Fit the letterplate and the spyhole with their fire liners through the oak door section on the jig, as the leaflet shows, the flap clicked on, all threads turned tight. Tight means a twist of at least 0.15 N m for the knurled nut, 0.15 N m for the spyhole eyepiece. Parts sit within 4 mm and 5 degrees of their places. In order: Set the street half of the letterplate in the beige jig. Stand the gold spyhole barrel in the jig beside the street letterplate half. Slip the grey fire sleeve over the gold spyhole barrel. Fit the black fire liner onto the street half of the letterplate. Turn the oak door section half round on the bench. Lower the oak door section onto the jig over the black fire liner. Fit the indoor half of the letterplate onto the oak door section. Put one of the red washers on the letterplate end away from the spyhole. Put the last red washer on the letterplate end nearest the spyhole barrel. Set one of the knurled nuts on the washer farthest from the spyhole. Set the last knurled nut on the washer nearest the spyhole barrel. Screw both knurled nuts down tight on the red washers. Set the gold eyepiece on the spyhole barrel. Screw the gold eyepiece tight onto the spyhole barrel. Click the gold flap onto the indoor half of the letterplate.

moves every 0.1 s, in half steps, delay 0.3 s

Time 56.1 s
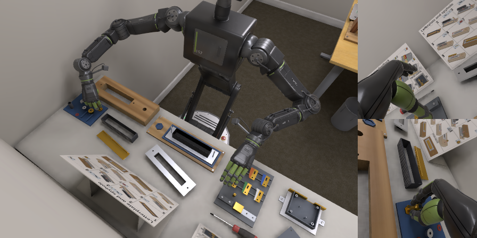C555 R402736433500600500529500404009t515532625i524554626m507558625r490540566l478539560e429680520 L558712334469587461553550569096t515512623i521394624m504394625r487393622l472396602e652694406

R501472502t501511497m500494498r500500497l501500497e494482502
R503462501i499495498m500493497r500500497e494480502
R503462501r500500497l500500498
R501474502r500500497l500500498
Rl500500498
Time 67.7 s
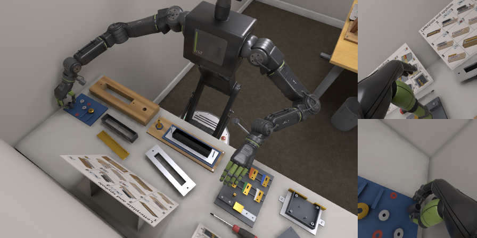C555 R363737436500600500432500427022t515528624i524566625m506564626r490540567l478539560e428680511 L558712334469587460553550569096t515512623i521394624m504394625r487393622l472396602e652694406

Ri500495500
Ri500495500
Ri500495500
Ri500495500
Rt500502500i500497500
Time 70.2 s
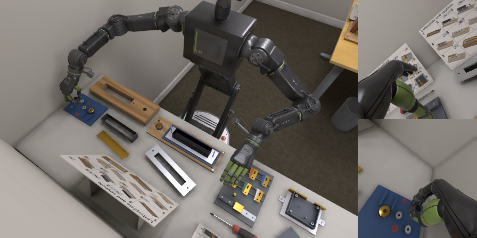C555 R383721431500600501440500420011t515531624i524554625m506560625r490543556l478541551e428673520 L558712334469587460553550569096t515512623i521394624m504394625r487393622l472396602e652694406

R599472478502484499500m500493497
R598474476501484497500e497494493
R598476476501484497500
R599480478502484499500
R599484478502484499500
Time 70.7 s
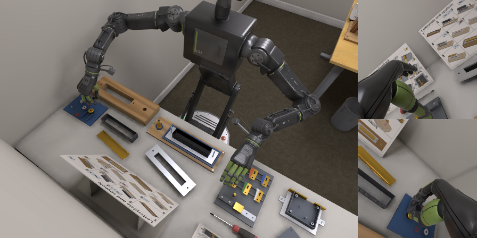C555 R406714426499600502451501413011t515531624i524554625m506560626r490543556l478542551e428672522 L558712334469587461553550569096t515512623i521394624m504394625r487393622l472396602e652694406

R598486476500482500500
R600488475500482500500
R601492477502484499500
R601496477502484499500t501510497i499496499
R601500477502484499500t501511497e504514442
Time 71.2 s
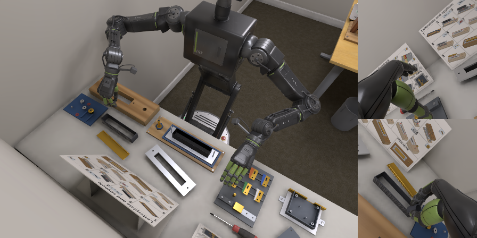C555 R433710419499600503466502406011t515531624i524553625m506560625r490543556l478542551e427673516 L558712334469587461553550569096t515512623i521394624m504394625r487393622l472396602e652694406

R601502477500484500500t500509498
R599502478500482500500t500508498i499497498m500494497
R599504478502482499500i499497499
R597502477502484499500m500495498
R597504479500484500500
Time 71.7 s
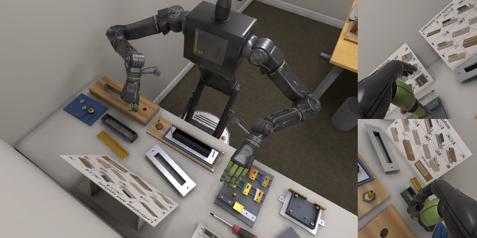C555 R461710413498600504480503402011t515531624i524554625m506560625r490543556l478542551e428677501 L558712334469587460553550569096t515512623i521394624m504394625r487393622l472396602e652694406

R576508485500488500500
R546518491500492500500
R523518497
R507510501
hold
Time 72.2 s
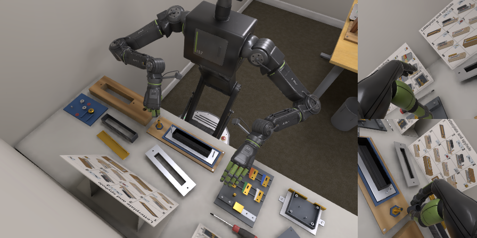C555 R484712407497600505494505400011t515531624i524554626m507560625r490543556l478542551e434683482 L558712334469587461553550569096t515512623i521394624m504394625r487393622l472396602e652694406

hold
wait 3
R497498503
hold
R498500505
hold
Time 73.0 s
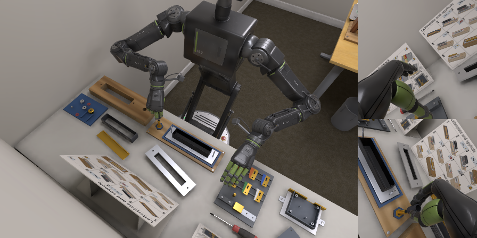C555 R486715406498600505495505400011t515531624i524554626m507560625r490543556l478542551e435685481 L558712334469587461553550569096t515512623i521394624m504394625r487393622l472396602e652694406

R499498503
R499500503
R499514503498500496500
R500528504498500494500
R499526503496500495500
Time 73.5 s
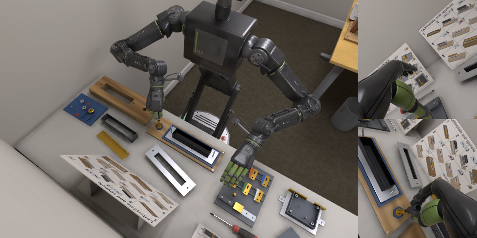C555 R485715407498600505495505400011t515531624i524554626m507560625r490543556l478542551e435685481 L558712334469587461553550569096t515512623i521394624m504394625r487393622l472396602e652694406

R499522503e498506512
R499520503
R499522503
R502528504
R502536504
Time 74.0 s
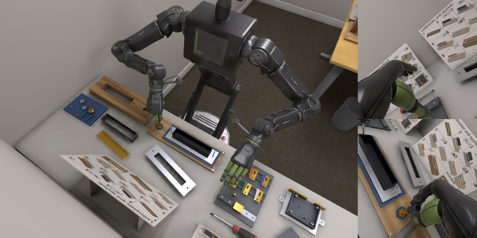C555 R485721407501600503495503400011t515531624i524554626m507560625r490543556l478542551e435688485 L558712334469587461553550569096t515512623i521394624m504394625r487393622l472396602e652694406

R499538503
R499536503
R500528504
R502520504
R501510502
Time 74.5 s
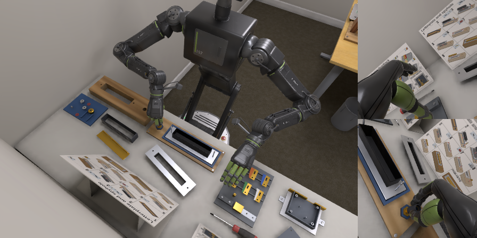C555 R485730407501600503494503400011t515531624i524554626m507560625r490543556l478542551e436692487 L558712334469587461553550569096t515512623i521394624m504394625r487393622l472396602e652694406

hold
R499500503
Rt500510497m499494497
Rt500508498m499495498
Rt500503500i500499500m500498500
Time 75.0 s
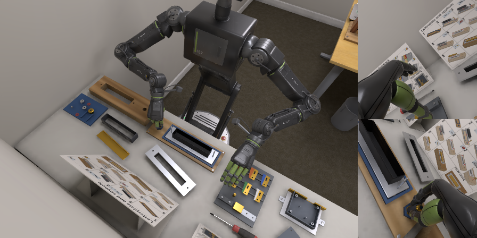C555 R486734407501600503494503400011t515531624i524554625m507560625r490543556l478542551e437694488 L558712334469587461553550569096t515512623i521394624m504394625r487393622l472396602e652694406

Rt500499500i500501500m501501500
Rt500497500i500503500m501504500
Rt500495500i500505500m500506500
Rt500484500i499518500m500516500r500498503l500498504
Rt500476500i500530500m500524500r500499503l500499503
Rt500483500r500498506l501498505
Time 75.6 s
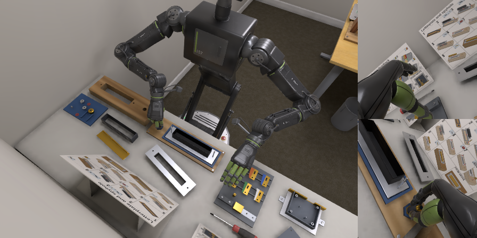C555 R486734407501600503494503400016t515528625i524556625m507562625r490543556l478542551e437694488 L558712334469587461553550569096t515512623i521394624m504394625r487393622l472396602e652694406

Ri500515499r500500504l500500503
Rr500500504l500500503
Ri500501500r500500502l500500502
Rr500500502
Rr500500502l501500501
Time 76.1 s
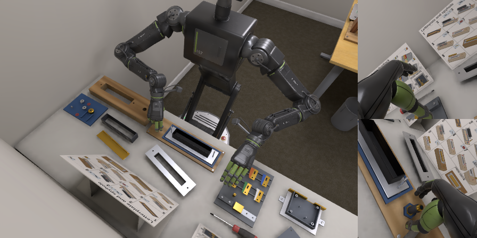C555 R486735407501600503494503400065t515507625i524586626m507587625r490541562l478540556e437694488 L558712334469587461553550569096t515512623i521394624m504394625r487393622l472396602e652694406

Rl501500501
R501494502r500499501
R499476503r500499501l500499501
R494456502498500501500
R473448503493508503500
R450450504484514504500
R431466505479520507500
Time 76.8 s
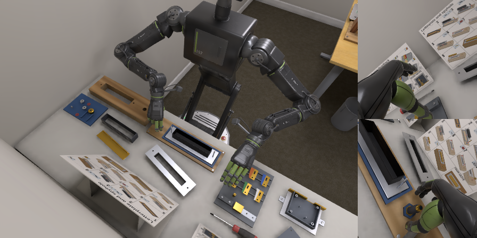C555 R486733407501600503495503400066t515506625i523587625m507587625r490540566l479540559e437693488 L558712334469587461553550569096t515512623i521394624m504394625r487393622l472396602e652694406

R422484506476522506500
R415494505479524502500e487488562
R408496504481528497500e488484559
R405500501487528490500
R405504501495526483500
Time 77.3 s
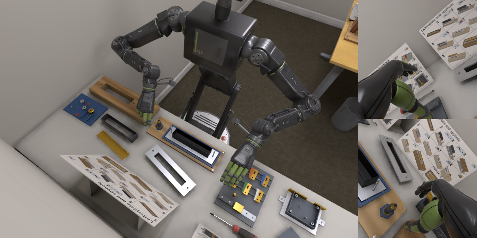C555 R471723406496599489481488403066t515506625i523587625m507587625r490540566l478539559e433689497 L558712334469587461553550569096t515512623i521394624m504394625r487393622l472396602e652694406

R411506500502522478500
R418508500506520474500
R422508500508520473500
R429510501508518473500
R451520501505512481500
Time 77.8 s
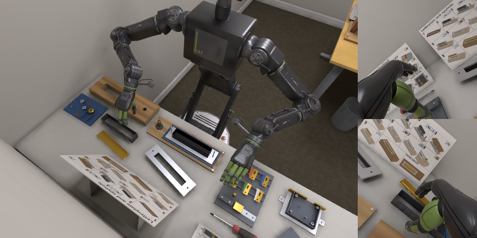C555 R445724406506598482455486412066t515506625i523587625m507587625r490540566l478539559e430684510 L558712334469587461553550569096t515512623i521394624m504394625r487393622l472396602e652694406

R473526503502506490500
R490520502501504497500
hold
hold
hold
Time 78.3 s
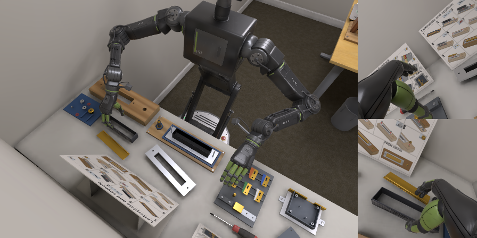C555 R431728406521597485444500417066t515506625i523587625m507587625r490540566l478539559e430683510 L558712334469587461553550569096t515512623i521394624m504394625r487393622l472396602e652694406

hold
hold
R503496501
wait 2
R501498502
hold
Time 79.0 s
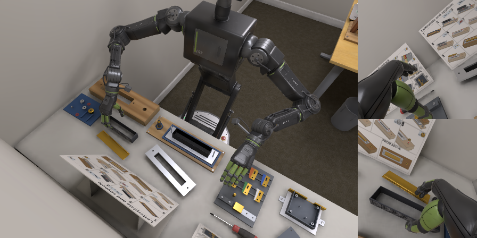C555 R431729406521597485443500418066t515506625i523587625m507587625r490540566l478539559e430684510 L558712334469587461553550569096t515512623i521394624m504394625r487393622l472396602e652694406

R503500501t500503500i500496500m500496500
R507512495
R511524489
R509532490
R507534495t500510499i500495500m499495499r500500498l501500499
R502532499t500501500i500498500m500498500r500500499l501500500
R501528502t500499500i500501500m500501500r500500501
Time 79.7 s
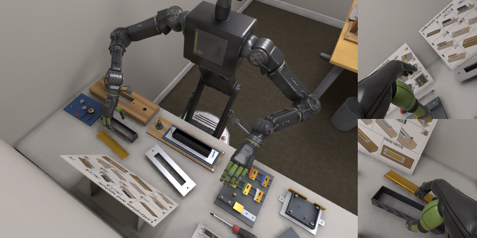C555 R433733404521597485443500418060t515509625i523583625m507583625r490540566l478539559e430685508 L558712334469587461553550569096t515512623i521394624m504394625r487393622l472396602e652694406

R501516502r500500501l500500501
hold
hold
hold
Rt500505500i500495500m500495500
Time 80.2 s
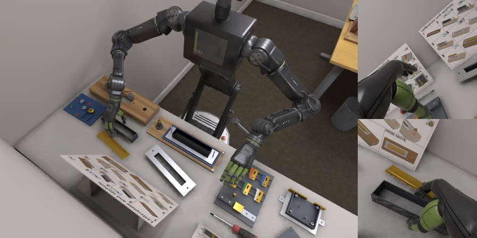C555 R433740403521597485443500418058t515510625i523583626m506583625r490540566l479539560e432689507 L558712334469587461553550569096t515512623i521394624m504394625r487393622l472396602e652694406

hold
Ri500495500m500495500
Rt500504500i500495500m500495500
Rt500504500i500495500m500495500
Rt500504500i500495500m500495500
Ri500499500m500499500
Rt501510498i500496499m500497499r500500498l500500498
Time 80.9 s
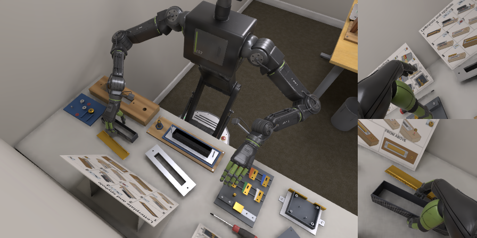C555 R433740403521597485443500418046t515515625i523577626m506577625r490540566l479539560e432689507 L558712334469587461553550569096t515512623i521394624m504394625r487393622l472396602e652694406

Rt501517497i499493499m500494498r500500497
Rt501518496i499492498m500492497r500500497l501500497
R501490502t501518496i499490498m499490497r500500497
R501478502i499489498r500500497l501501497e493486499
R499468503t501518497i499490498r500500497
